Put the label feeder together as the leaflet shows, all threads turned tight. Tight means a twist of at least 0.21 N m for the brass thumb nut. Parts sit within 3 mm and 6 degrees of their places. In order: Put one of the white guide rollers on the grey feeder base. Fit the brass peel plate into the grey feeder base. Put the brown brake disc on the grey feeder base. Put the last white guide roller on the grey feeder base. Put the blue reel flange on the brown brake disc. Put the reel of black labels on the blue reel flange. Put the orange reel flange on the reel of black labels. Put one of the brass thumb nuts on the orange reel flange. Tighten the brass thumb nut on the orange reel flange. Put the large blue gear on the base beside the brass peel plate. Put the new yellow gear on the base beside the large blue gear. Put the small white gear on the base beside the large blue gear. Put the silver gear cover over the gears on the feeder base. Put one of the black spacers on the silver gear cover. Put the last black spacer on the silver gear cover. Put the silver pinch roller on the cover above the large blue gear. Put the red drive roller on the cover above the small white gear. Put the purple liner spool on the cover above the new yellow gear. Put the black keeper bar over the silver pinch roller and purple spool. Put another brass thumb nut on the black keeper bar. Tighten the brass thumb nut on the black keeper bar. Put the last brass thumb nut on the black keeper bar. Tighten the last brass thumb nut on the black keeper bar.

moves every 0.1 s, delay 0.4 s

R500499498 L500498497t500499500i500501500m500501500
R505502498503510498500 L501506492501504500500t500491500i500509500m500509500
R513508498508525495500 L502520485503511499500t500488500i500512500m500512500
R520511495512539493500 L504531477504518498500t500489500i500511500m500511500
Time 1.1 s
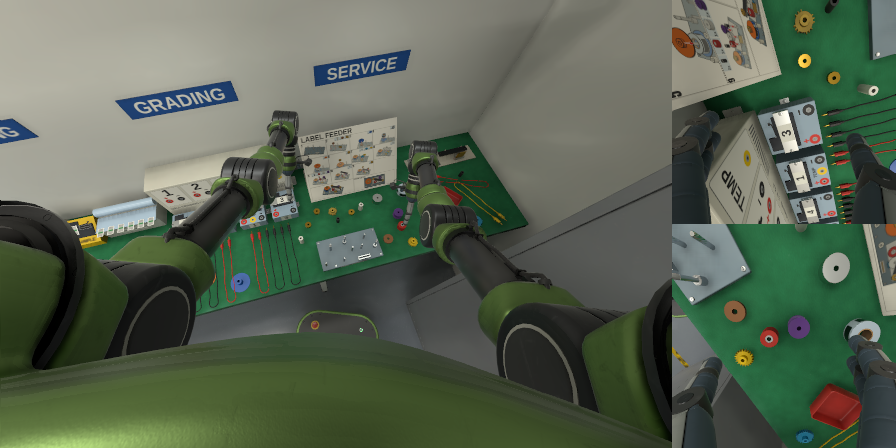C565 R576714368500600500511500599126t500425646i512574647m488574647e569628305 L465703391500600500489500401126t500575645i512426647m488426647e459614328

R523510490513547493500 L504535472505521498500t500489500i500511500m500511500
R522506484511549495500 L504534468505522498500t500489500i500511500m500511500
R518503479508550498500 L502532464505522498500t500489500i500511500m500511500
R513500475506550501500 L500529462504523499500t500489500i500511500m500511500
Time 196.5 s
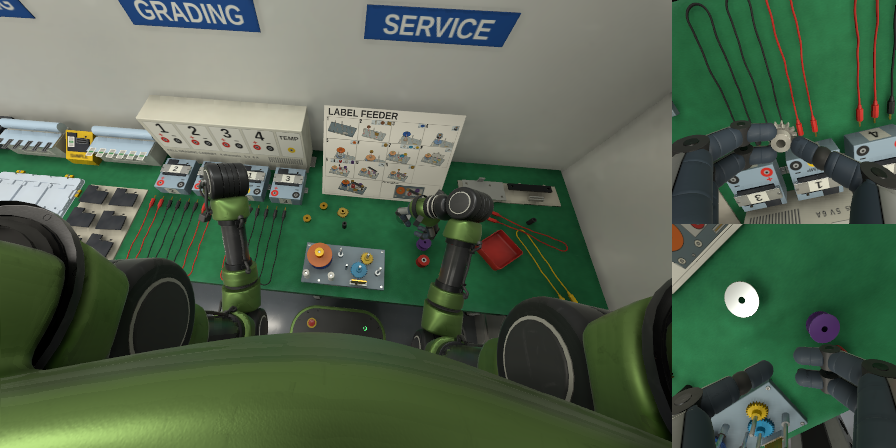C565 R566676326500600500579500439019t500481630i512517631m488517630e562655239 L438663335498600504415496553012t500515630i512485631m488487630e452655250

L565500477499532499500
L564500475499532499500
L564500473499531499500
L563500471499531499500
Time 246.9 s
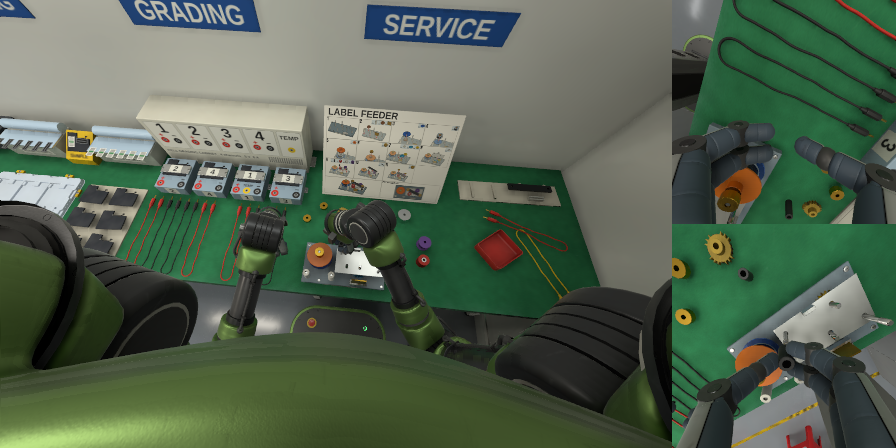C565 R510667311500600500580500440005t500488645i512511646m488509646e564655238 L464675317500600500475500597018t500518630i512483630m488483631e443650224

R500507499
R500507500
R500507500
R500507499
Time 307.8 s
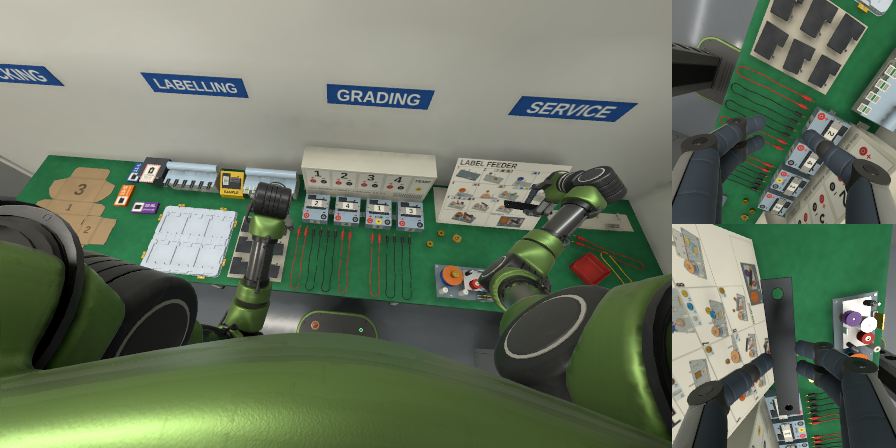C565 R671683349500600500481500402021t500481645i512519646m488519646e603637276 L466675337500600500473500596038t500528645i512473647m488473647e449654243

R483536453500508500500
R482537453500508500500
R482537453500508499500
R482538453500508499500
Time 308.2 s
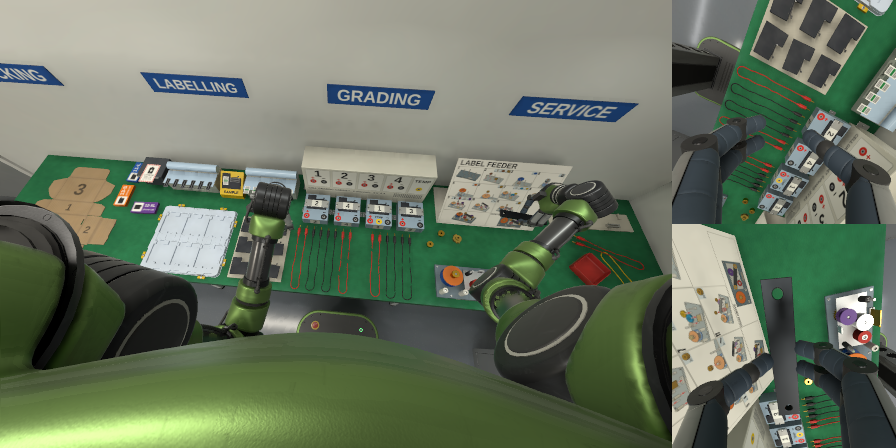C565 R668692339500600500475500403021t500481645i512519646m488519646e596644267 L466675336500600500473500596038t500528645i512473647m488473647e449654243

R482537453500508500500
R482537453500508500500
R482537453499507500500
R483536455499507500500
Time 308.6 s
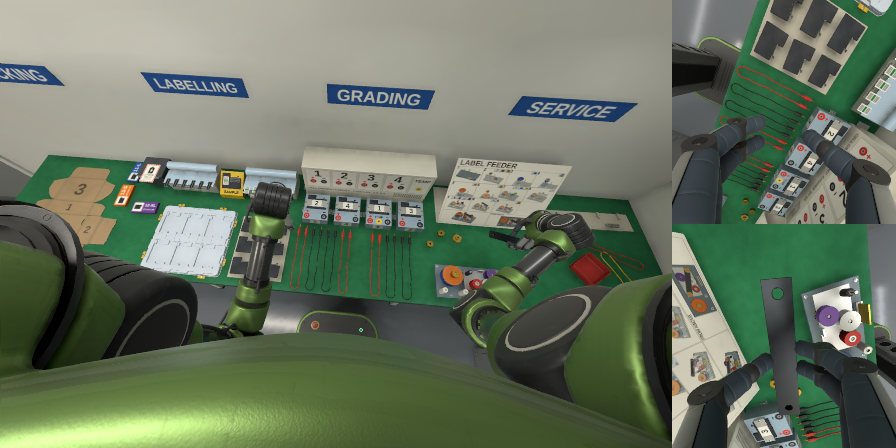C565 R661707321500600500465500406021t500481645i512519646m488519646e585650256 L466675337500600500473500596038t500528645i512473647m488473647e449654244

R485532460500506500500
R487526467500506500500
R492516479
hold
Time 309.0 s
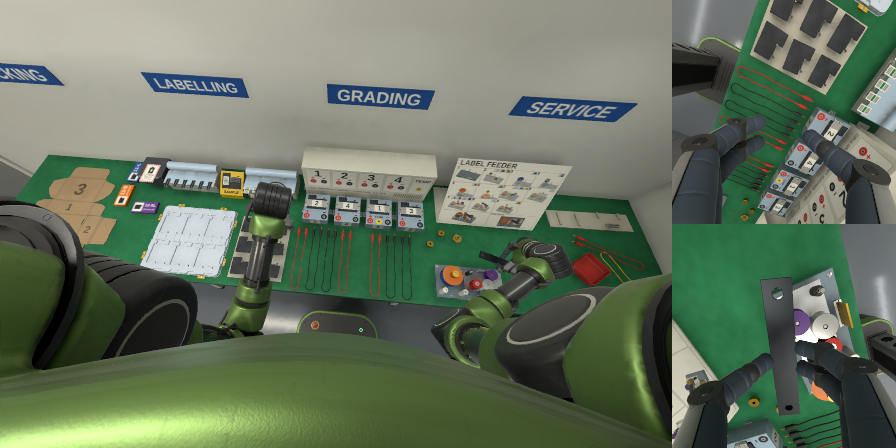C565 R655720305500600500457500410021t500481645i512519646m488519646e574654248 L466675337500600500473500596038t500528645i512473647m488473647e449654244

hold
R499499499
hold
hold
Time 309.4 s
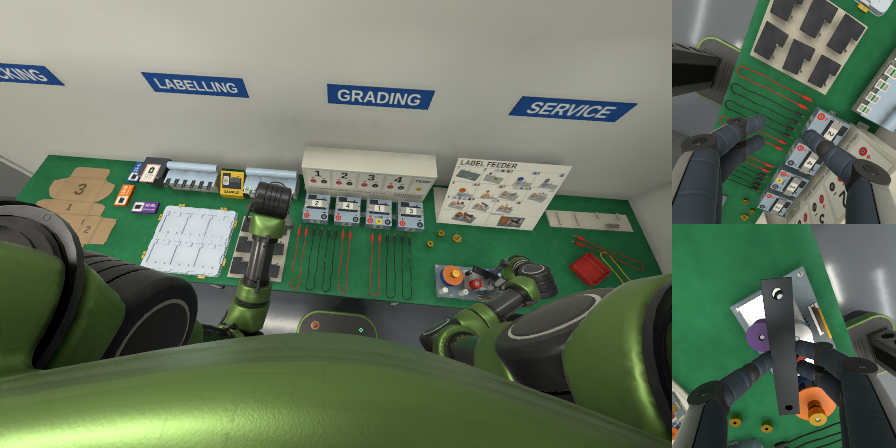C565 R652726298500600500453500412021t500481645i512519646m488519646e569654244 L466675337500600500473500596038t500528645i512473647m488473647e450654244

R498499500
R496500501499499499500
R496501501
R497502500
R499503500
R499504499
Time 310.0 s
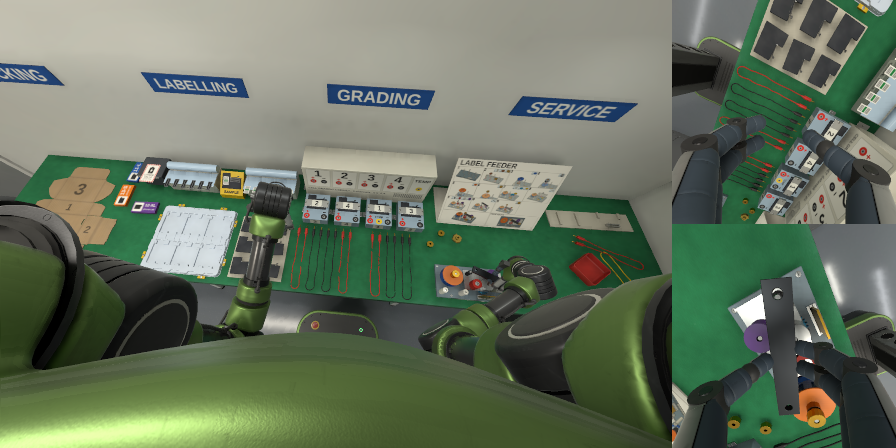C565 R652726298500600500453500412021t500481645i512519646m488519646e568654244 L466675337500600500473500596038t500528645i512473647m488473647e449654244

R500505499
R499506499
R500506499
R499506499
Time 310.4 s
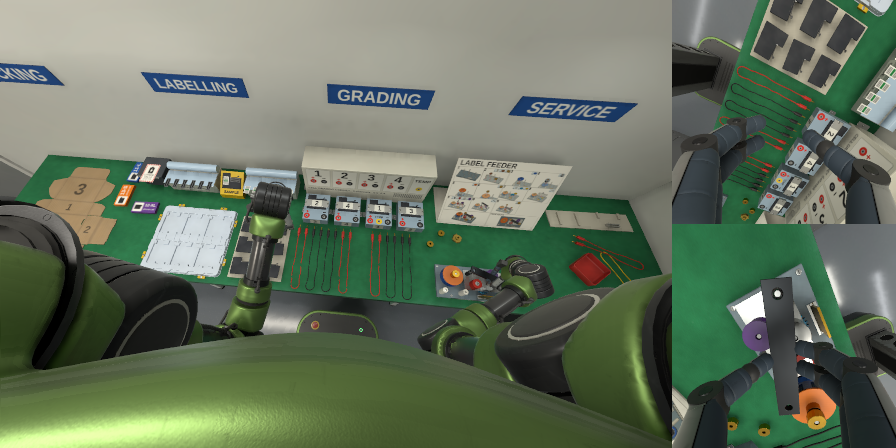C565 R651728299501600499454499411021t500481645i512519646m488519646e568654244 L466675337500600500473500596038t500528645i512473647m488473647e449654244

R500505499
R499506499
R499506499
R499506499
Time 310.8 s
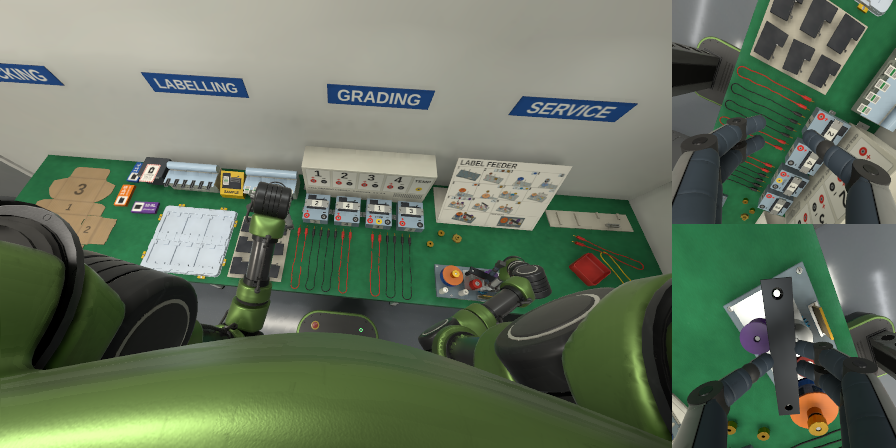C565 R651730299500600499453499411021t500481645i512519646m488519646e569654244 L466675337500600500473500596038t500528645i512473647m488473647e449654244

hold
hold
hold
R499498499t500509498i500492498m500492498
